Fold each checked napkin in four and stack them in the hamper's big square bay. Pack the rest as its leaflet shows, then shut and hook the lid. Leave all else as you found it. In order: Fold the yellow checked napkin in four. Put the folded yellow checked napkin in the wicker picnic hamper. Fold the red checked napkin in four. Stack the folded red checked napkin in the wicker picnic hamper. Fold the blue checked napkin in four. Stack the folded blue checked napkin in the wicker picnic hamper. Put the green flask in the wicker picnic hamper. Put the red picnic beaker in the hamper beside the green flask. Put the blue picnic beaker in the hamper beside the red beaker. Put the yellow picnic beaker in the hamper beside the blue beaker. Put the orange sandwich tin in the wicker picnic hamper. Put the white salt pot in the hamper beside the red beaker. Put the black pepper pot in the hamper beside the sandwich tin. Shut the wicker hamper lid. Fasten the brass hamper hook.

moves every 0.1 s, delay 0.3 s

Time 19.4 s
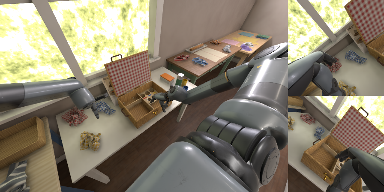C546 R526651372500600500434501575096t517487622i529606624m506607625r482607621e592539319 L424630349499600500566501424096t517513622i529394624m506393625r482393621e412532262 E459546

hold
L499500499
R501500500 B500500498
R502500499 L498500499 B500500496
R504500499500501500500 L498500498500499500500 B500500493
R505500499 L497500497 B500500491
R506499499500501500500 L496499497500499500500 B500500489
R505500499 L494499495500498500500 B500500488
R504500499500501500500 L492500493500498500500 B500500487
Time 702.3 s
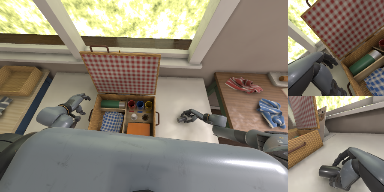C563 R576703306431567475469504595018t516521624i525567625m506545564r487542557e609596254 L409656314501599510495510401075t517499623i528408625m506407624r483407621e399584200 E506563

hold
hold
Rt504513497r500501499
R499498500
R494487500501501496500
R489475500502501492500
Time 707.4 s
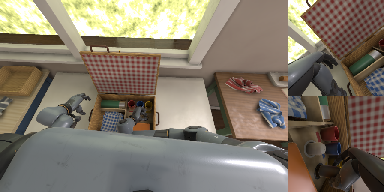C563 R501687308566575506492499600019t517521623i525567625m506545564r486543556e553617263 L409656314501599510495510401075t517499623i528408625m506407624r483407621e399584200 E506563

R500505500
R500504500
R500504500
R500505500
R500506500
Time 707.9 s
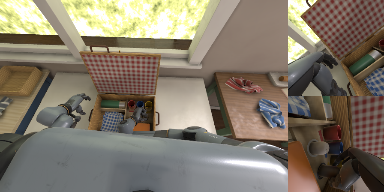C563 R501689308566575506492499600019t517521623i525567625m506545564r486543556e552617262 L409656314501599510495510401075t517499623i528408625m506407624r483407621e399584200 E506563

R500507500
R500507500
R501507500
R500506500
R500504500
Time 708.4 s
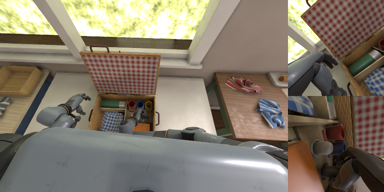C563 R501692308566575506491499600019t517521623i525567625m506545564r486543556e550617261 L409656314501599510495510401075t517499623i528408625m506407624r483407621e399584200 E506563

hold
hold
hold
Rt501507499i500494499
Rt500499500i500499500
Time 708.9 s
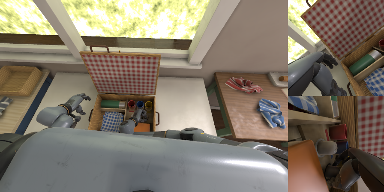C563 R501695308566575506491499600019t517521623i525567625m506545564r486543556e549617261 L409656314501599510495510401075t517499623i528408625m506407624r483407621e399584200 E506563

Ri500501500
Rt500498500i500501500
Rt500498500i500502500
Rt500497500i500503500
hold
Rt500499500i500504500m500499503r500499503
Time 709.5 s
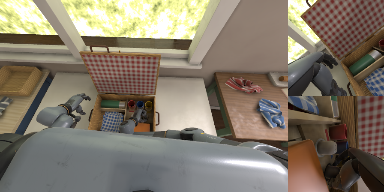C563 R501695308566575506491499600022t517519623i526569625m506545564r486543556e549617261 L409656314501599510495510401075t517499623i528408625m506407624r483407621e399584200 E506563

Rt500501500m500500506r500498506
Rm500500506r500497507
R500498500m500500506r500499506
R499496500m500500505r500500504
R499492500m500500504r500500503
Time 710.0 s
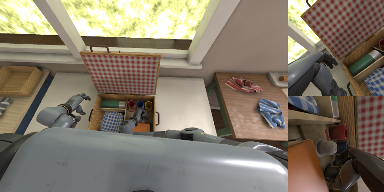C563 R501695308566575506491499600026t517517623i526574625m506544568r487541561e549617261 L409656314501599510495510401075t517499623i528408625m506407624r483407621e399584200 E506563

R499487500
R498482500t500499500i500501500
R498477500
R500471499500499501500t500498500i500503500e514498507
R503466498501497504500t500498500e525497508
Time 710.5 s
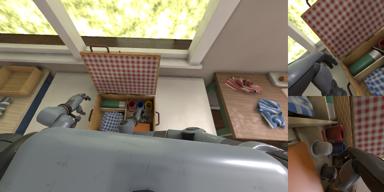C563 R500690308566575506492499600025t517518623i526574625m506544574r487540566e551617261 L409656314501599510495510401075t517499623i528408625m506407624r483407621e400584200 E506563

R507465497501496507500
R510466496501496507500
R513472496501495508500
R515479495502494510500
R518483494502493511500
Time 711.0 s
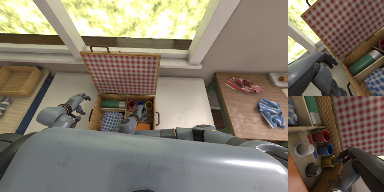C563 R502673307559580510487497599029t517516623i526577625m506544575r487540566e562616264 L409657314501599510495510401075t517499623i528408625m506407624r483407621e400584200 E506563

R521486493502493511500
R524488492502493511500e546481494
R527490491502493511500e548476492
R529492491502493511500e548472488
R530494490501494511500e547467485
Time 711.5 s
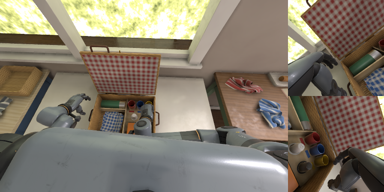C563 R511663304540589520476490597029t517515623i526577625m506544575r487540566e584612261 L409657314501599510495510401075t517499623i528408625m506407624r483407621e399584200 E506563

R532495490501493512500e546460482
R535496489502492513500e546452479
R539497487503492514500e542445476
R543498486503492514500e535441473
R546498484502492514500e527438475
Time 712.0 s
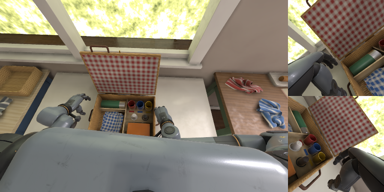C563 R526659299516595527466480592029t517515623i526577625m506544575r487540566e610594254 L409657314501599510495510401075t517499623i528408625m506407624r483407621e399584200 E506563

R549499483502492514500e519440478
R540501486501494510500
R520502493499497504500
hold
hold
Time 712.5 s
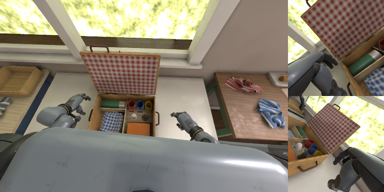C563 R549657291488594532460466585029t517515623i526577625m506544575r487540566e627562241 L409656314501599510495510401075t517499623i528408625m506407624r483407621e399584200 E506563

hold
hold
R501500500 B499500500
B493500500
B482500499
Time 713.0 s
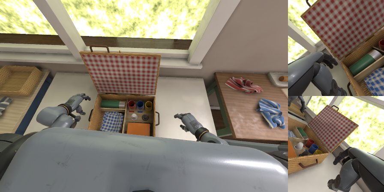C563 R552658290485594530459466585029t517515623i526577625m506544575r487540566e628557240 L409656314501599510495510401075t517499623i528408625m506407624r483407621e400584200 E506563

L499499498500500500500 B469500499
L499498495 B457500499
B448500499
B442500499
B439500499
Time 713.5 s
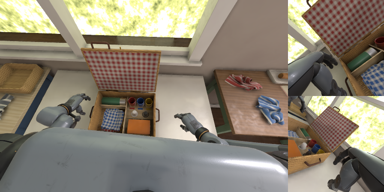C563 R552658289485594530459467585029t517515623i526577625m506544575r487540566e628557240 L409657313501600509495509401075t517499623i528408625m506407624r483407621e399584200 E506563

B438500499
B441500499
B447500499
B455500500
B465500500
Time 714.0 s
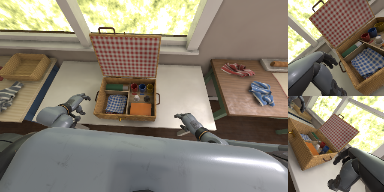C563 R552658290485594531459466585029t517515623i526577625m506544575r487540566e629557243 L409656314501599510495510401075t517499623i528408625m506407624r483407621e400584203 E506563

B478500500
B491500500
hold
hold
hold
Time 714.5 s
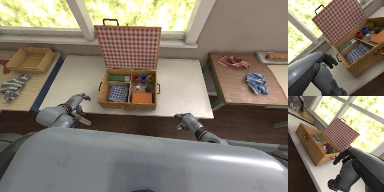C562 R552657291486594531459466585029t517515623i526577625m506544575r487540566e628557242 L409656315501599511495511401075t517499623i528408625m506407624r483407621e400584202 E506563

hold
hold
hold
Lt500502500i500496500m500498500r501506500
Lt500507500i501494501m500494501r502527493
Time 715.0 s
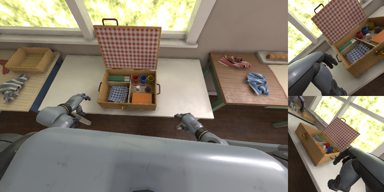C563 R552658290485594531459466585029t517515623i526577625m506544575r487540566e628557240 L409656314501599510495510401075t517499623i528408625m506407624r483407621e399584200 E506563

Lt500511499i501488499m500489500r504548472
Lt500511498i501493499m500489500r503543454
Li501494498m500492499r501523455
Lr500506474
hold
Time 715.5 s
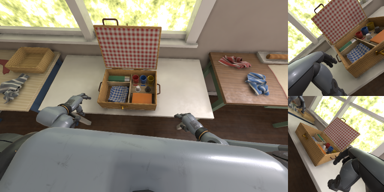C563 R552658290485594531459466585029t517515623i526577625m506544575r487540566e628557239 L409656314501599510495510401093t516508623i529398625m506399625r487447603e399584200 E506563

Lr500500497
hold
hold
hold
hold
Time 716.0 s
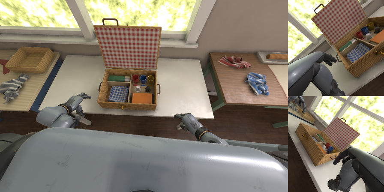C563 R552658290486594531459466585029t517515623i526577625m506544575r487540566e628557239 L409656314501599510495510401096t516513622i529394623m506393624r487460567e399584200 E506563

hold
hold
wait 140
L505488518t500490502i499510501m500506500
L510477535501500500500
L512473542i499507501m500506500
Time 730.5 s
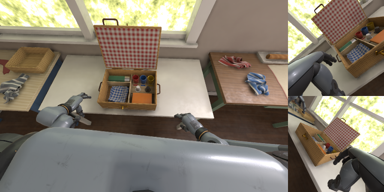C563 R552658290485594531459466585029t517515623i526577625m506544575r487540566e628557240 L409656314501599510495510401096t516513622i529394623m506393624r487460567e399584200 E506563

L513473541501500500500m500506500
L513472540502500500500t500495501i500502501m500502501
L512472537t501500500i500501500m500503500
L511472536501500500500t500501500
L511471536502500500500i500499500
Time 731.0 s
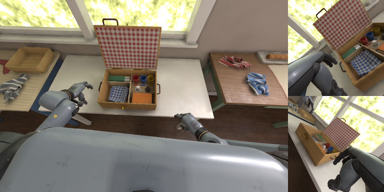C563 R552658290486594531459466585029t517515623i526577625m506544575r487540566e628557239 L414645331501599511495511401085t516503623i528403625m506401624r487460567e394591213 E506563

L512471535t500501500
L513471534501500500500t500497500i500503500m500503500
L513469532502500500500t500492500i499509500m500506500
L512468530t500490500i499509500
L513465529t500496500i500504500m500505501
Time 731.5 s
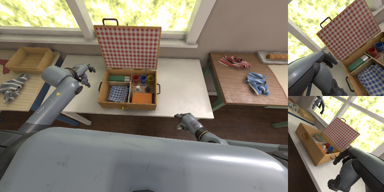C563 R552658290486594531459466585029t517515623i526577625m506544575r487540566e628557240 L420630351501599514495514401083t517503624i528404625m506403624r487460566e390595235 E506563

L513462528501500500500t500496500i500503500m500505501
L513460527t500494500i500503500m500504500
L514460526501500500500t500499500i500501500m500502500
L514461525502500500500t500495500i500503500m500504499
L514462525t500501500i500499500m500501500
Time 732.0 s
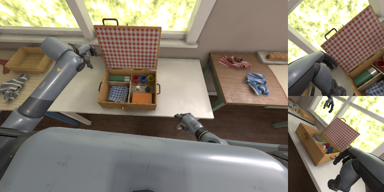C563 R552658290486594531459466585029t517515623i526577625m506544575r487540566e628557240 L427611368501599516495516401066t517495624i527413625m506411625r487460566e389594258 E506563

L513464525t500501500
L512467526501500500500i500499500
L512472528
L512477529502500500500
L511484531
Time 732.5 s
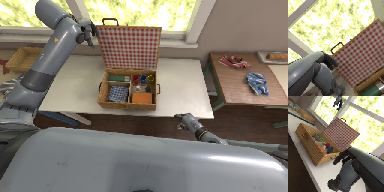C563 R552658290486594531459466585029t517515623i526577625m506544575r487540566e628557240 L435590382501598517495517402060t517491624i527414625m506414625r487460566e392587280 E506563

L510490532t500498500i500502500m500503500
L509496535501500499500t500496500i500504500m500505500
L508501539i500504500
L508506542t500497500i500501500m500502500
L508509545t501488499i500505500m500506499r500500498
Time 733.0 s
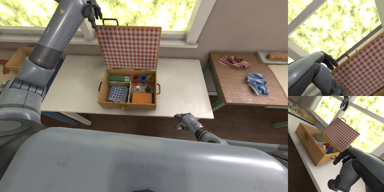C563 R552658290486594531459466585029t517515623i526577625m506544575r487540566e628557240 L441578399500598519495519402061t517492624i527414625m506415625r487460566e400580297 E506563

L507513547t500499500i500501500m500501500r500501500
L505515545i500501500m500499500r500500501
L503510528
hold
L499501499
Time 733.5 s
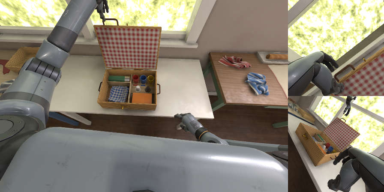C563 R552658290486594531459466585029t517515623i526577625m506544575r487540566e628557240 L446582422501598519495519402045t517483624i527420625m506422624r487460565e415573311 E506563

hold
hold
hold
L501502502
hold
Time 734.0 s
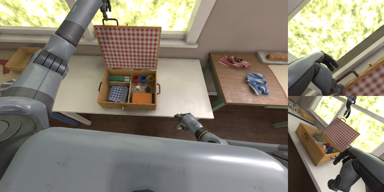C563 R552658290486594531459466585029t517515623i526577625m506544575r487540566e628557240 L447584430501598520495520402051t517487624i527419625m506419625r487460567e420571315 E506563

L502500500
L501500500
L500500500
hold
L500503502m500501500
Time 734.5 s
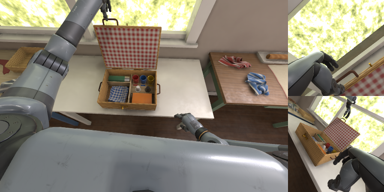C563 R552658290485594531459466585029t517515623i526577625m506544575r487540566e628557239 L447585430501598520495520402051t517487624i527419625m506419625r487460567e420571314 E506563

L500509504t500492499i500504499m500504499r500500499
L501513505t500498500i500502500m500502500r500500499
L501514505t500495500i500503500m500503500
L501513505t501487498i499507499m500507499r500500498
L499512504t500496500i500505500m500504500r500500501
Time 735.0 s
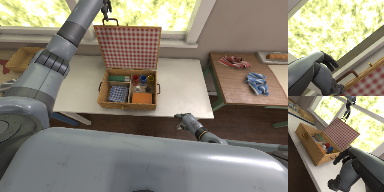C563 R552658290485594531459466585029t517515623i526577625m506544575r487540566e628557240 L447586431501598520495520402049t517486624i527420625m506420624r487460567e421571315 E506563

L499511502t500499500i500504500m500504500r500500501
L500511501t500493499i500504500m500504500r500501500
L500508501t500501500i500501500m500501500r500500501
Lt500495500i500503500m500502500r500500499
L500501500t500505501i500499501m500499501r500500501
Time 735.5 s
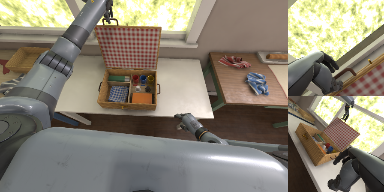C563 R552658290485594531459466585029t517515623i526577625m506544575r487540566e628557240 L447594433501598520495520402034t517477623i526427624m506426624r487460566e423572315 E506563

hold
Li500498500
hold
hold
L500499499
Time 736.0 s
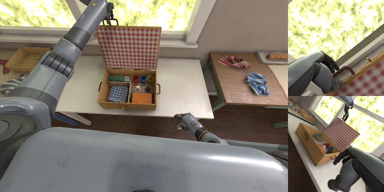C563 R552658290485594531459466585029t517515623i526577625m506544575r487540566e628557240 L447596434501598520495520402032t517477623i526429625m506428625r487460567e424573315 E506563

hold
L499499499
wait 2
Lt500497500i500503500m500503500
Lt500494500i500505500m500505500
Lm500506500
Lt500495500i500505500m500506500
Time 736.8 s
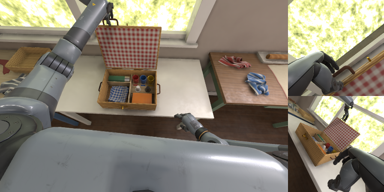C563 R552658290485594531459466585029t517515623i526577625m506544575r487540566e628557240 L447595433501598520495520402034t517478624i526428625m506428625r487460567e423573315 E506563

Lt500496500i500505500m500506500
Lt500496500i500505500m500506500
Lt500496500i500505500m500506500
Lt500496500i500505500m500506500
Lt500496500i500505500m500506500
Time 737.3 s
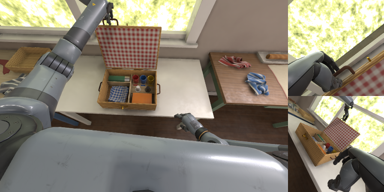C563 R552658290485594531459466585029t517515623i526577625m506544575r487540566e628557240 L447595433501598520495520402018t517471624i525436625m506437625r487460567e423573315 E506563

Lt500496500i499505500m500506500
Lt500495500i499505500m500505500
Lt500495500i499506500
Lt500495500
Lt500498499i500501499m500502499
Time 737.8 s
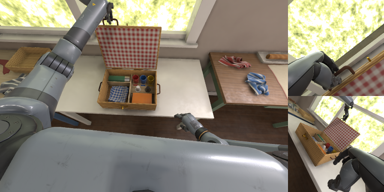C563 R552658290485594531459466585029t517515623i526577625m506544575r487540566e628557240 L447595433501598520495520402005t517465624i524442625m506445625r487460567e423573315 E506563

Lt500493497i500503498m500504498r500500498
Lt501487495i500506497m500507496r500500497
Lt502483493i499508497m500508496
L500498499r500500497
L500497494501500500500r500500497
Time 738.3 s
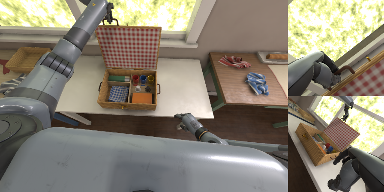C563 R552658290485594531459466585029t517515623i526577625m506544575r487540566e628557240 L447596433501598520495520402000t517461623i524448624m506451624r487460566e423573315 E506563

L500496487502500500500r500500497e485508490
L499494476504500500500r500500497e475514482
L498493466505500500500r500500497
L498494460505500499500
L498495458505500499500t502486495r500499498
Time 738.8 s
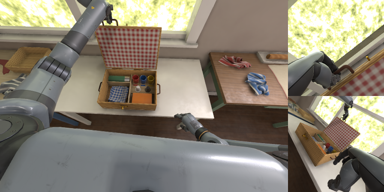C563 R552658290485594530459466585029t517515623i526577625m506544575r487540566e628557239 L447595429501598522495522403000t517459622i524448624m506452623r487460561e420575312 E506563

L498497457506500500500r500499498
L498499457506500500500
L499501457505500500500i499508497r500499499
L499503457505500500500
L498506457505500499500t502485494m500506497r500498499
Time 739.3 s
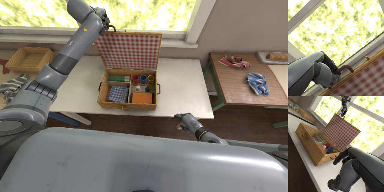C563 R552658290485594531459466585029t517515623i526577625m506544575r487540566e628557239 L446593408501594533495533406000t517459622i524448624m506453623r487459558e405586296 E506563

L499508458506501499500
L499510459506500500500e488511456
L499512459505500500500
L499514460505500500500
L499516460506500500500
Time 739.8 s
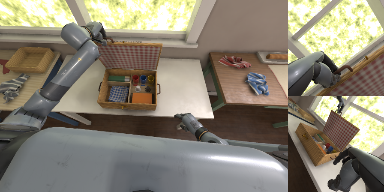C563 R552658290485594530459466585029t517515623i526577625m506544575r487540566e628557239 L445596385502590543496543410000t517459623i524449624m506453623r486457556e396595274 E506563

L499518461506500500500
L499519462506500500500
L499521463506500500500
L499523465506500499500
L499525466506500499500
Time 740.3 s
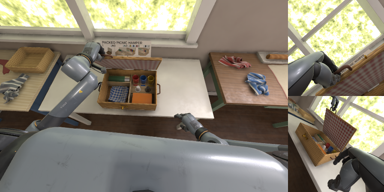C563 R552658290485594530459466585029t517515623i526577625m506544575r487540566e628557239 L444606364502585553496553415000t517459623i524449624m506453623r486457556e395602247 E506563

L498526468506500500500
L498526471505500500500
L499525474505500500500
L499521479504500500500i499508496
L499516484503500500500
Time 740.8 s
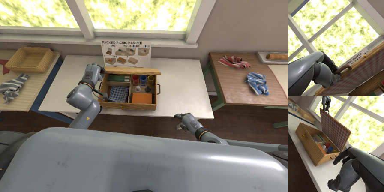C563 R552658290486594530459466585029t517515623i526577625m506544575r487540566e628557239 L443620347503578562496563422000t517459623i524449624m506453623r486457556e409605216 E506563

L499508491
Li499508497
hold
hold
hold
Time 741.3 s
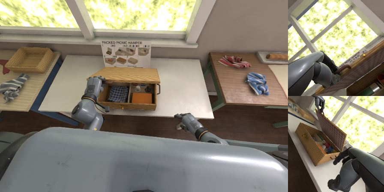C563 R552658290485594530459466585029t517515623i526577625m506544575r487540566e628557239 L442629339503574567496567426000t517459623i524449624m506453623r486457556e431606201 E506563

Le506501500
Le513502499
Le514502499
Le513502499
Le514501499
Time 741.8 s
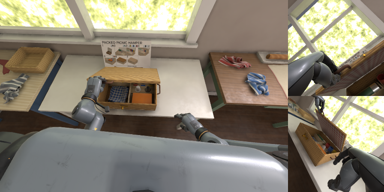C563 R552658290486594531459466585029t517515623i526577625m506544575r487540566e628557239 L443629339503574567497567426000t517459623i524448624m506453623r486457556e433606201 E506563

Le515501500
Le515501500
L500499498e516501500
Le518500501
Le519500502
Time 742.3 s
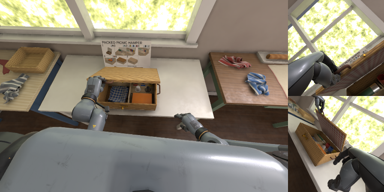C563 R552658290485594531459466585029t517515623i526577625m506544575r487540566e628557239 L442629339503574567497567426000t517459623i524448624m506453623r486457556e441607201 E506563

L500502496500501500500e512498499
L500509491502501500500
L499517486503501500500
L499524482504501499500t502486495
L500530481505501499500
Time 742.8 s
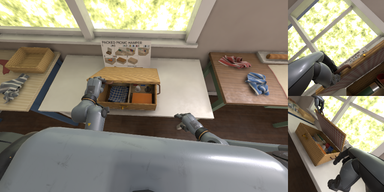C563 R551658290485594530459466585029t517515623i526577625m506544575r487540566e628557239 L442630338503574567497567426000t517459623i524448624m506453623r486457556e450607201 E506563

L500535480506500500500
L500538481506500500500
L500540483506501499500t502485494
L499539485505501499500
L499537488504501499500e483506510
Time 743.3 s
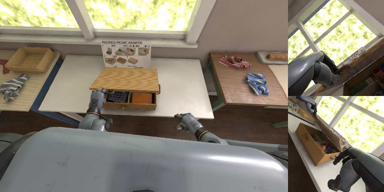C563 R552658290485594531459466585029t517515623i526577625m506544575r487540566e628557239 L442646329503567574497574433000t517459623i524448624m506453623r486457556e445602195 E506563

L500534491504500500500i499509496e485508512
L500531492504500500500e487509514
L500528494503501500500e485509515
L500524496503501500500e486508515
L500520496502500500500e491508514
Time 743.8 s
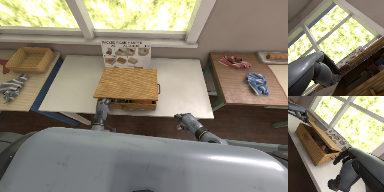C563 R552658290485594531459466585029t517515623i526577625m506544575r487540566e628557239 L442665324503559581497581441000t517459623i524449624m506453623r486457556e437605198 E506563

L500517497501500500500e496506511
L500513498501500500500
L500509498
L500506498
Lt502486495
